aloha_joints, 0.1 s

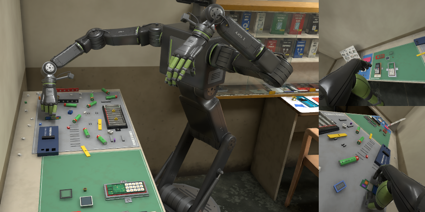R joints 76 54 -102 57 135 -52 -79, 546 -370 11, -1 -1 -100, 49 87 -1, 24, tips 16 20 107, 17 74 107, 6 44 75, -10 40 67, -21 39 60. L joints 112 66 -70 108 86 -98 41, 446 310 412, 0 0 -100, -100 0 0, 96, tips 15 12 123, 21 -106 124, 4 -106 125, -13 -107 122, -28 -104 102. Torso joints 471. Base. Camera 1316 1068 840, -65 -63 -43, -72 69 7
[1.949, 1.145, -1.221, 1.880, 1.499, -1.703, 0.712, 1.00, 0.015, 0.012, 0.123, 0.021, -0.106, 0.124, 0.004, -0.106, 0.125, -0.013, -0.107, 0.122, -0.028, -0.104, 0.102, 1.335, 0.936, -1.783, 1.001, 2.362, -0.906, -1.372, 0.25, 0.016, 0.020, 0.107, 0.017, 0.074, 0.107, 0.006, 0.044, 0.075, -0.010, 0.040, 0.067, -0.021, 0.039, 0.060, 0.471, 0.000, 0.000, 0.000]

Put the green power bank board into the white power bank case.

[1.950, 1.145, -1.221, 1.881, 1.499, -1.704, 0.713, 1.00, 0.015, 0.012, 0.123, 0.021, -0.106, 0.124, 0.004, -0.106, 0.125, -0.013, -0.107, 0.122, -0.028, -0.104, 0.102, 1.303, 0.922, -1.767, 0.973, 2.371, -0.900, -1.398, 0.26, 0.016, 0.019, 0.106, 0.016, 0.074, 0.107, 0.006, 0.044, 0.075, -0.010, 0.040, 0.067, -0.021, 0.039, 0.060, 0.471, 0.000, 0.000, 0.000]
